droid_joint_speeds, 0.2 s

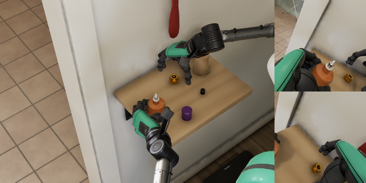R joints 64 49 -58 118 38 -86 61, 517 -165 63, 4 2 -100, 100 -6 4, 85, tips 15 -3 125, 24 96 125, 6 96 126, -10 40 66, -21 39 60. L joints 49 47 -70 115 -2 -28 135, 503 -40 39, 19 -90 -40, -98 -20 -2, 44, tips 15 -14 124, 21 -72 125, 4 -74 126, -12 -74 122, -27 -89 109. Torso joints 228. Camera -20 659 1083, 43 -51 -74, -80 -59 -6

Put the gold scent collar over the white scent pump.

[-0.09, -0.02, -0.02, -0.08, -0.19, -0.18, 0.36, 0.13, 0.000, 0.005, 0.000, 0.000, 0.000, 0.000, 0.000, 0.000, 0.000, 0.000, 0.000, 0.000, 0.000, 0.000, 0.000, 0.00, 0.00, 0.00, 0.00, 0.00, 0.00, 0.00, 0.69, 0.000, 0.000, 0.000, 0.000, 0.000, 0.000, 0.000, 0.000, 0.000, 0.000, 0.000, 0.000, 0.000, 0.000, 0.000, 0.000]
